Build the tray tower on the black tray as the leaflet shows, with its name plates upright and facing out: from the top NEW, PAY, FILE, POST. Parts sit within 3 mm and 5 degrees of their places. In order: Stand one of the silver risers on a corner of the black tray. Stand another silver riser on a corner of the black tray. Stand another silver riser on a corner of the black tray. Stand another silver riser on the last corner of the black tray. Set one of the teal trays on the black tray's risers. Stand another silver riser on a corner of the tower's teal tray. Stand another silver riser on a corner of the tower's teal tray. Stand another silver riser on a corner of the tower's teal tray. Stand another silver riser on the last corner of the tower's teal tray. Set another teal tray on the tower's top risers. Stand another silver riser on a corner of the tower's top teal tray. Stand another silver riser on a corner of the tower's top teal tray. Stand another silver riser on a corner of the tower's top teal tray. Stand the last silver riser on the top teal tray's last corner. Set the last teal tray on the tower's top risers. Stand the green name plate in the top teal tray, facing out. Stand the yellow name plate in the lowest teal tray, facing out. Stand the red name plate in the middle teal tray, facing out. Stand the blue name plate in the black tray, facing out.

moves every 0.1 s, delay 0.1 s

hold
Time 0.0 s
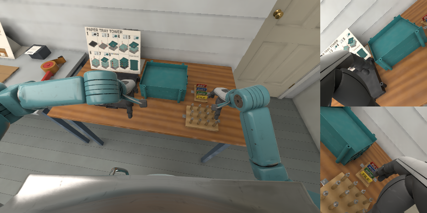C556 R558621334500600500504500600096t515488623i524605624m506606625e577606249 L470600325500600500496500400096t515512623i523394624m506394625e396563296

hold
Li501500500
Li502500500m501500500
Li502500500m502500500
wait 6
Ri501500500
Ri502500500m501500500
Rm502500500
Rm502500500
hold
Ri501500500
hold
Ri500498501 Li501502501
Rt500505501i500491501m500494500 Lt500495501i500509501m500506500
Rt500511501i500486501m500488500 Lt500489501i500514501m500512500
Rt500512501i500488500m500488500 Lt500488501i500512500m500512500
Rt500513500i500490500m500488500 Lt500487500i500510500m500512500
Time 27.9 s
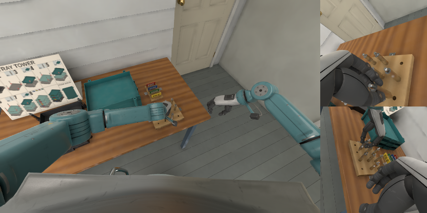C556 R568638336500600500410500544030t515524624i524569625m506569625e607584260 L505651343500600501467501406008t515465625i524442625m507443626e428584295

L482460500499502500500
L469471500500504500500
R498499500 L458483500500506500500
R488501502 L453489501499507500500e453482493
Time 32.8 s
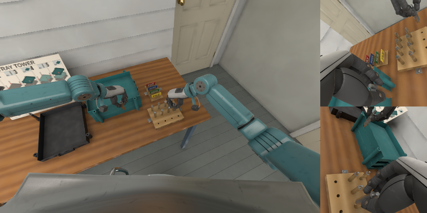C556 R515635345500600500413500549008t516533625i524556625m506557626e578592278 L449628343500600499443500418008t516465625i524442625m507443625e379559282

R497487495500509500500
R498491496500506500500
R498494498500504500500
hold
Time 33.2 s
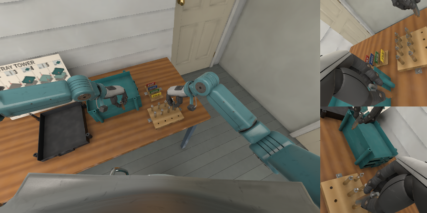C556 R513629343500600500421499561008t516533625i524556625m506557626e579594275 L449628343500600499443500418008t516465625i524442625m507443625e379559282

hold
R500500500
hold
B500503503
B499512510
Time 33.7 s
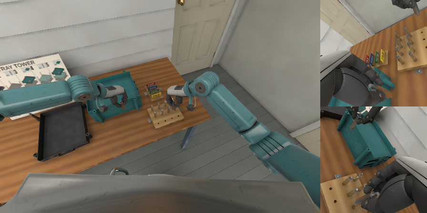C556 R513628343500600500422500562008t516533625i524556625m506557626e578594275 L449628343500600499443500418008t516465625i524442625m507443625e379559282

L499501500 B497523521
B495535532
R497499499 B493545541
B491553548
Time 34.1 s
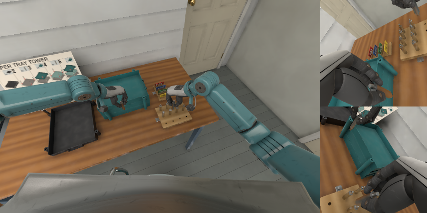C556 R513628343499600500422500562008t516533625i524556625m506557626e578594275 L449628343500600499443499418008t516465625i524442625m507443625e379559282

B490558553
B490561556
B490562557
B490560555
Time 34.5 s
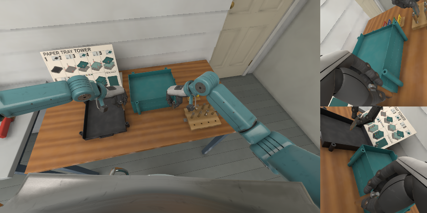C556 R513628343500600500422500562008t516533625i524556625m506557626e578594275 L449628343500600499443500418008t516465625i524442625m507443625e379559282

B490555550
B492548544
L502499499 B494539537
B495529528
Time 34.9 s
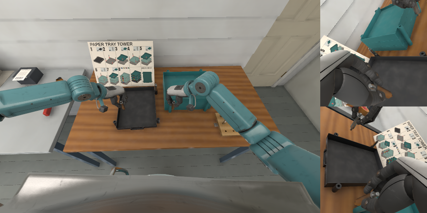C556 R514628343500600500422500562008t516533625i524556625m506557626e579594276 L450628343501600499443500418008t516465625i524442625m507443625e380559282

Lt499496499m500502500 B497518517
hold
hold
hold
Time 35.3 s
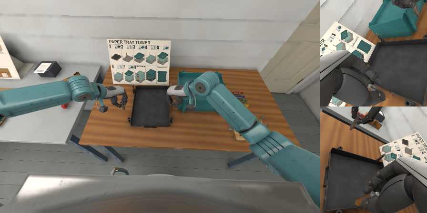C556 R514628343500600500422500562008t516533625i524556625m506557626e579594276 L450628343501600499443500418008t515465625i524442625m507443626e380559282

hold
hold
hold
hold
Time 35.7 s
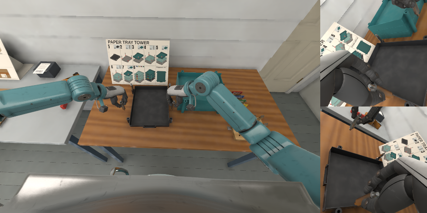C556 R513628343500600500422500562008t516533625i524556625m506557626e579594276 L449628343501600499443500418008t515465625i524442625m507443626e380559282

R500502500 L501502500
R500510500 L500511501
R500521501 L499521501
R500534502 L499533502501500501500
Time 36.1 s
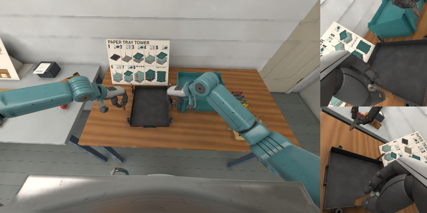C556 R513630343500600500422500562008t516533625i524556625m506557626e578594275 L449630343500600499443500418008t515465625i524442625m507443626e380560282

R500541501 L500540502
R500538500 L500539500
R499531500 L500532500
R500523500 L500523500
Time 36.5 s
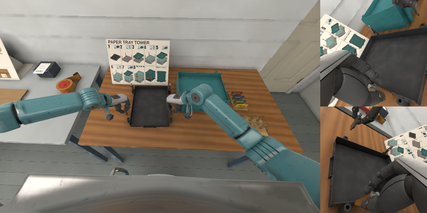C556 R513645343500600500422500562008t516533625i524556625m506557626e576597272 L449645344500600500443500418008t515465625i524442625m507443626e384567282

R500516500 L500515500
R500508500 L500508500t501496499
hold
hold
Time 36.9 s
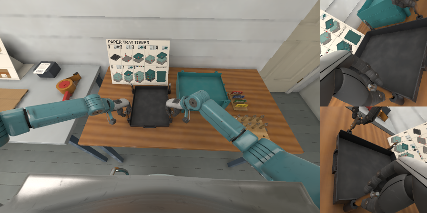C556 R513653343500600500422500562008t516533625i524556625m506557626e574598271 L449653344500600500443500418008t515465625i524442625m507443626e387571282

L500499500
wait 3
R501500499 L501499500
hold
R500500500
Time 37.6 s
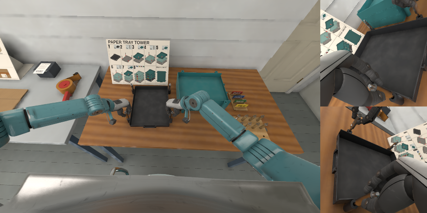C556 R513653343500600500422500562008t516533625i524556625m506557626e574598271 L449653344500600500443500418008t515466625i524442625m507443626e387571282

hold
hold
R499501501 L499502501
R499503502 L497505502
R499504502 L498505502
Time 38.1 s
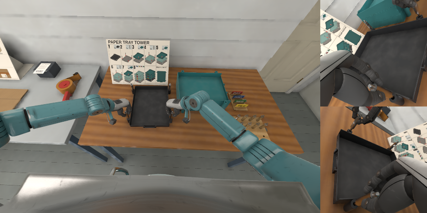C556 R513653343500600500422500562008t516533625i524556625m506557626e574598271 L449653344500600500443500418008t515466625i524442625m507443626e387571282

R500504501 L499505501
R500505500 L500505500
R500506499 L501506499i500502499m500503498
R500507498 L501506499
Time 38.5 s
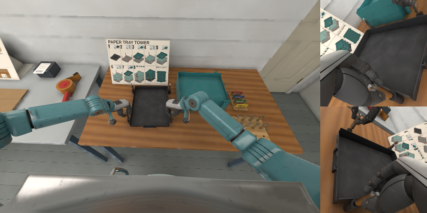C556 R513655344500600500422500562008t516533625i524556625m506557626e573598272 L449655344500600500443500418008t515466625i524442625m507443626e388572282

R500507498 L501506499
L500504499
R500501500
hold
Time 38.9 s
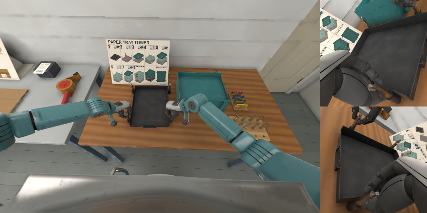C556 R513657343500600500422500562008t516533625i524556625m506557626e572598271 L449658344500600500443500418008t515466625i524442625m507443625e388573282

hold
Rt500502500m500499499 Lt500498500i500501500m500501500
Rt499500500i500499500m500499500 Lt499500500i500501500m500500501
Rt500499500i500501500m500501500 Lt500501500i500499500m500499500
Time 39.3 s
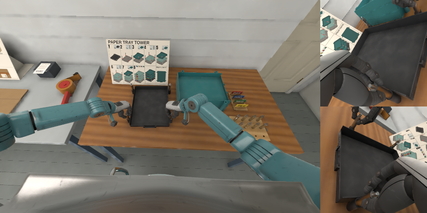C556 R513657343500600500422500562008t516533625i524556625m506557626e572598271 L449658344500600500443500418009t515466625i524442625m507443626e388573282

Rt500498500i500502500m500502500 Lt500502500i500498500m500498500
Rt500498500i500503500m500503500 Lt500502500i500497500m500497500
Rt500497500i500504500m500503500 Lt500503500i500497500m500497500
Rt500493500i500510500m500510500 Lt500507499i500492500m500491499
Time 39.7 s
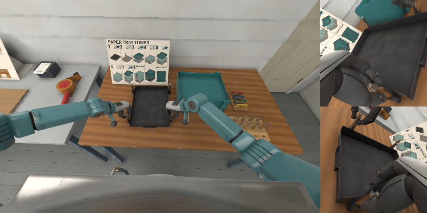C556 R513657343500600500422500562013t515530625i524558625m506559626e572598271 L449658344500600500443500418013t515468625i524439625m507441626e388573282

Ri500511500m500510499 Lt500507499i500492500m500490499
Lm500493500
hold
Li499499500
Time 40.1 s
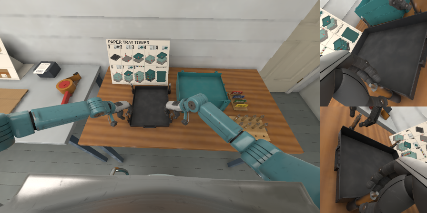C556 R513657343500600500422500562030t515524625i524569625m506570625e572598271 L449658344500600500443500418029t515475624i524431625m507431625e388573282

hold
R500493500 L500493500
R500481500 L500481500
R505472503500502500500 L508471498500499499500e492487502
R514468509498507500500 L522467495499497499500
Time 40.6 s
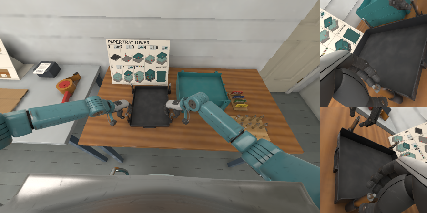C556 R513654343500600500422500562031t515524625i524569625m506570625e573598271 L449654344500600500443500418030t515476624i523431625m507431625e387572282

R523471515497512501500 L535471492499495498500
R529478519497515501500 L545478491499494497500
R529485519496516500500 L546485490498493498500
R525489517497514500500 L540489491498494498500
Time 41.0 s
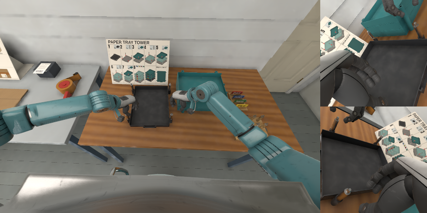C556 R523641350498600496435502576031t515524625i524569625m506570625e579595274 L465641340503600499449501414030t515476624i523431625m507431625e392573285

R519492513498511501500 L531492493499495498500
R514494510498508500500 L522494495500497499500
R509496506499505500500 L514496497500498499500e509501506
Le503499503
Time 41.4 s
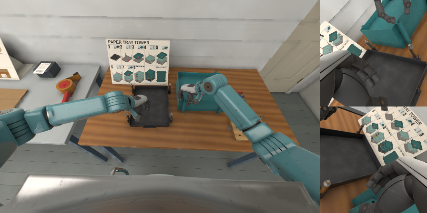C556 R531638355497600493446504584031t515524625i524569625m506570625e580593275 L477638338505600498455500411030t515476624i523431625m507431625e397577287

hold
hold
hold
B501499500
B506495503
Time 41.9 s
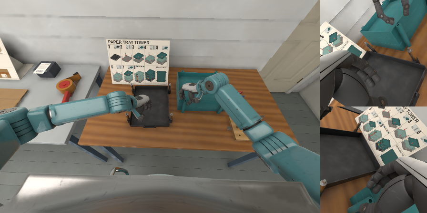C556 R532637355497600493448504585031t515524625i524569625m506570625e580593275 L478637337506600498456500410030t515476624i523431625m507431625e398576288

B517487509
B528478515
B538470519
B543466521
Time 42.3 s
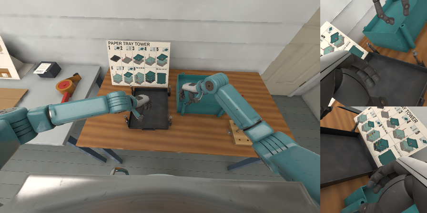C556 R532637355497600494448504585031t515524625i524569625m506570625e581593276 L478637338506600498456501410030t515476624i523431625m507431625e398577289

B545466522
B542468521
B536472518
B527479514
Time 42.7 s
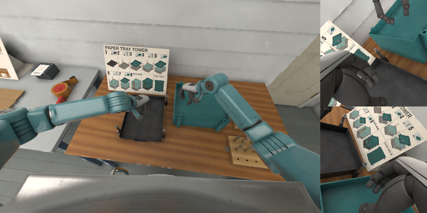C556 R531638355497600493448504585031t515524625i524569625m506570625e580593275 L478638337506600498456500410030t515476624i523431625m507431625e398576288

B517487509
hold
hold
hold
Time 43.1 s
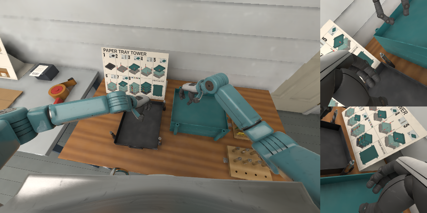C556 R531638355497600493448504585031t515524625i524569625m506570625e580593275 L478638337506600497456500410030t515476624i523431625m507431625e397576287

hold
hold
hold
hold
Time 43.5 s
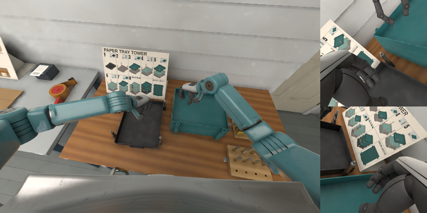C556 R531637355497600493448504585031t515524625i524569625m506570625e580593275 L478638337506600498456500410030t515476624i523431625m507431625e398576288

R507500505499504500500 L511500497500498499500
R516500511498509500500 L525500495499496499500
R525500516497514501500 L539500493499495498500
R530500520497517501500 L547500491499493498500
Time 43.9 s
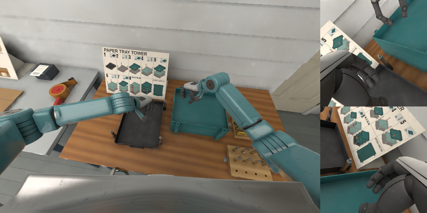C556 R535637357496600492453505588031t515524625i524569625m506570625e580593276 L483638336507600497458500409030t515476624i523431625m507431625e402579289

R532500522496518501500 L550500489499492498500e544516507
R532500522496518501500 L550500489499492497500e545513506
R533499521496518500500 L551500489499493497500e547512503
R533500521497518500500 L551500489499493497500e549510500
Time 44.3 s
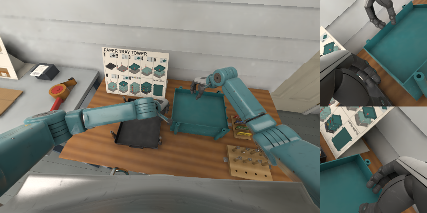C556 R548637366492599488477510597031t515524625i524569625m506570625e580589280 L504638332511599496469500405030t515476624i523431625m507431625e420586291

R533500521497518500500 L551499490499492498500
R532501521496518500500 L549500490499492498500
R527504519497515500500 L542504491499494498500e542501496
R521509514498511500500 L532508493499496498500e531493502
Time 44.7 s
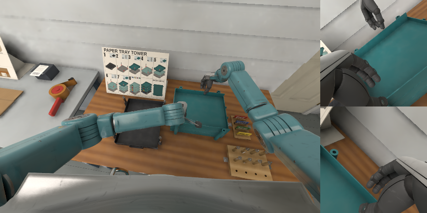C556 R562638375487598484504516599031t515524625i524569625m506570625e578583287 L526638327515599496480499402030t515476624i523431625m507431625e442589290

R513513508 L519511496e519491505
R506513504 L509512498500499499500e509492505
R501509501 L503508499
hold
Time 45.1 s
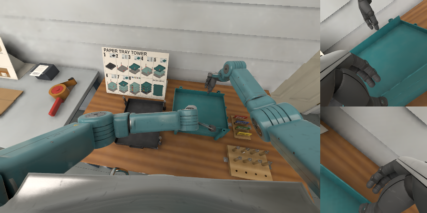C556 R568642379485598484513518597031t515524625i524569625m506570625e575579292 L536642325516599495484498401030t515476624i523431625m507431625e451586291

hold
hold
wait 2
L499500500
hold
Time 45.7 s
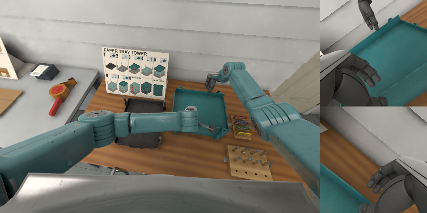C556 R568643379486598484513518597031t515524625i524569625m506570625e575579292 L536643325517598495484498401030t515476624i523431625m507431625e451586291

L499501500
hold
hold
hold
R500508500500501500500t500507499i499495500m500495500 L500507500t500496500i500504500m500505500
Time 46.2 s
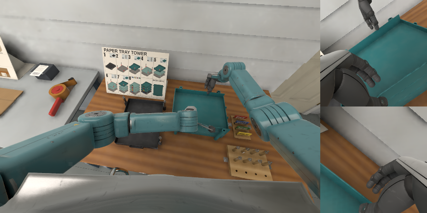C556 R568643379486598484513518597031t515524625i524569625m506570625e575579292 L536643325517598495484498401030t515476624i523431625m507431625e451586291

R500516500 L500515500
R500519501t500506500i500495500m500495500 L501518500i500504500m500506500
R500517501t500503500i500495500m500495500 L501516500t500497500i500504500m500506500
R500513500t500503500i500495500m500495500 L500513500t500497500i500504500m500506500
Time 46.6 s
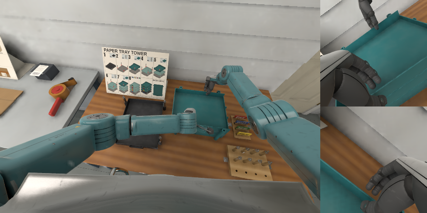C556 R569649379485598484514518597020t516530624i524565625m506565625e572577294 L536648325517598495484498401022t515472624i523435625m507436625e452588290

R499509500t500504500i500495500m500495500 L500509499t500497500i500504500m500506499
R500506500i500495500m500495500 L500506499t500497500i500504500m500506499
R500503500t499504500i500495500m500495500 L500504500t500497500i500504500m500505500
R500502500t499504500i500495500m500495500 Lt500497500i500505500m499504500
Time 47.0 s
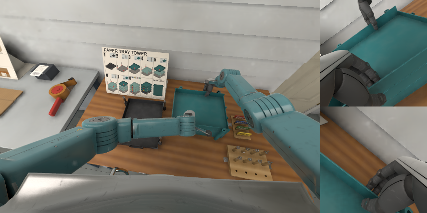C556 R568653379485598484514518597009t516534624i524558625m506559625e569574296 L536652325517598495484498401012t515469624i523440625m507444625e453589288

Rt500504500i500494500m500495500 Lt500496500i500505500m499499500
Rt500504500i500495500m500495500 Lt500496500i500505500
Rt500501500i500498500m500499500 Lt500496500i500505500
R500501500t501506498i499497498m500497498 Lt500496500i500501500
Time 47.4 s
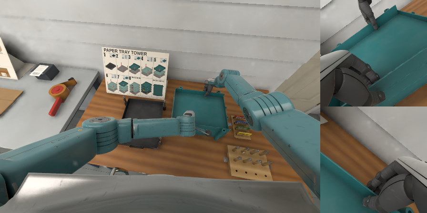C556 R568653379485598484514518597001t515537625i524553626m507553626e568574297 L536653325517598495484498401005t515464624i524445626m506444625e453589288

Rt501513495i498494497m499495496 Lt500496500
Rt502516493i498493496m499494496 Lt500496500
R500500500t502515494i498493497 Lt500496499i499505499m500502499
Rt502515494m500494497 Lt501491496i498509497m500505497
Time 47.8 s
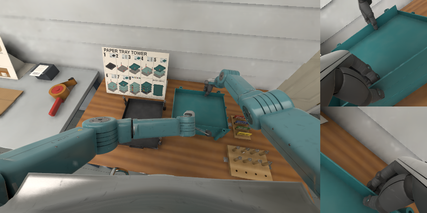C556 R568654379485598484514518597000t515539624i524552625m506552625e568573298 L536653325517598495484498401002t516461624i524445626m506444625e453589288

Lt501487494i498511496m500507497
hold
L500500500t501487495
R500498500 L500499500
R500491500 L500491500
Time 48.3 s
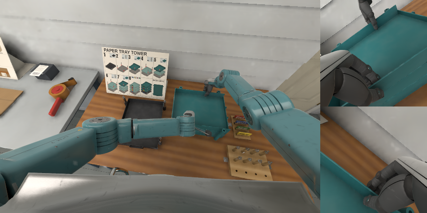C556 R568654379485598484514518597000t515539624i524552625m507552624e568573297 L536653325517598495484498401000t516460623i525447626m506447624e453589288

R500481500 L499482500e495493508
R497473498500501500500 L495473499500501500500e489491512
R494469496500503500500 L489470498500503501500
R491477491500508500500 L476478500500509501500
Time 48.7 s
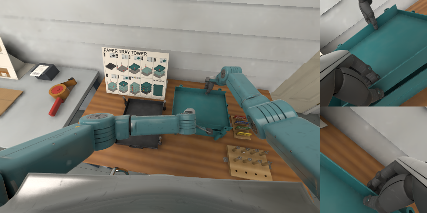C556 R568647379485598484515518597000t515539624i524552625m507552624e573579292 L535646325517598496483498401000t516460624i525447626m506447624e450587291

R489488485500513500500 L465488503500514500500
R488495482500516500500 L460495504500516500500
R487497481500516501500 L460498505500516500500e452487508
R486499480499516501500 L461499506500516500500e454483507
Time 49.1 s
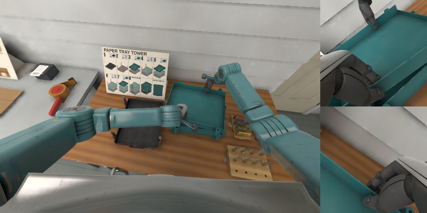C556 R563640373483598488531517593000t515539624i524552625m507552624e577587284 L522640326515599493467499406000t516460624i525447626m506447624e433584295

R485499479499516500500 L461499506499516500500e457481504
R484499478500516500500 L462499507499516500500e461480502
R483499477500516500500 L463499507499517500500e465478502
R483499477499516500500 L465499508500517500500e470476503
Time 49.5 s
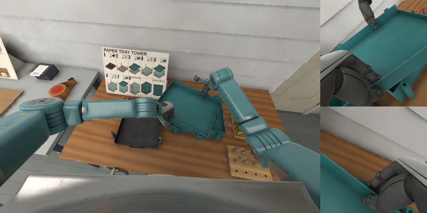C556 R557640364480598492552517583000t515539624i524552625m507552624e575594277 L505640328513599490445499416000t516460624i525447626m506447624e415576297

R482498478499516500500 L466499509500516500500
R484499480499514500500e490508491 L470499508500514500500
R486499483500511500500e496504494 L476499507500511500500
R490499487500508500500e499502497 L484499505499508501500
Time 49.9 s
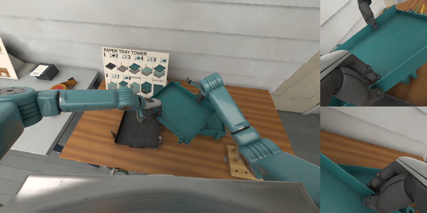C556 R549640355479598497570518569000t515539624i524552625m507552624e570598272 L491639332511599487427499432000t516460624i525447626m506447624e403566298

R493500491499506500500e500500499 L489499503499506501500
Re501500501 L494499502
R499499499
hold
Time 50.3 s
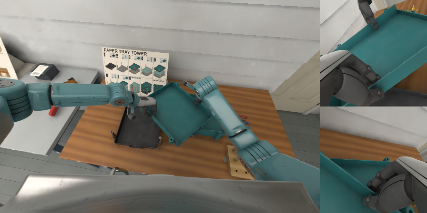C556 R546640351479598499577517562000t515539624i524552625m507552624e570599271 L485639333509598485421498439000t516460624i525447626m506447624e401562299

hold
B500501499
B499506495
B497516487
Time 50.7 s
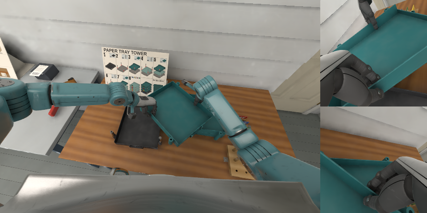C556 R546639351479598498576518562000t515539624i524552625m507552624e570599271 L485639333509598485421498438000t516460624i525447626m506447624e401561299

B495527477
B493538468
B492546460
B491553454
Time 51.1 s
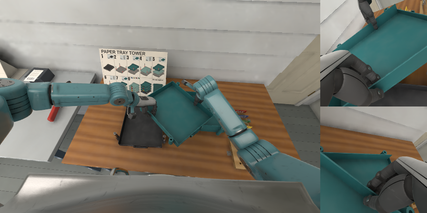C556 R546639351479598498576518562000t515539624i524552625m507552624e570599271 L485639333509598485421498438000t516460624i525447626m506447624e401562299

B491559449
B491562447
B491563446
Rt501515495m499494498 B491562446
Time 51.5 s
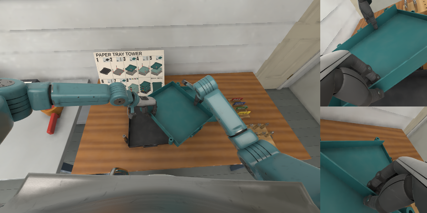C556 R546639351479598498576518562000t515539624i524552625m507552624e573599273 L485639333509598485421498438000t516460624i525447626m506447624e403562298

Lt502486495i497510496m499504498 B491559449
B492554453
B493547459
B494539466
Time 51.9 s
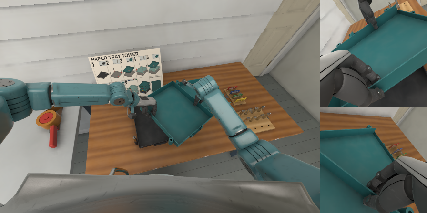C556 R546639351479598498576518562000t515539624i524552625m507552625e572599273 L485639333509598485421498438000t516460624i524447626m506447624e403562298

B495529475
B496519484
B498508493
hold
